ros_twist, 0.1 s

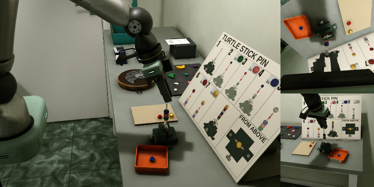R 558 -187 1039, 36 -13 -92, 33 94 0, 15. Camera 375 -838 1436, 14 85 -50, 99 -16 0

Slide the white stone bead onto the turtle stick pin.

twist: {linear: {x: 0.000, y: 0.000, z: -0.016}, angular: {x: 0.00, y: 0.00, z: 0.00}}
gripper: {position: 0.012}
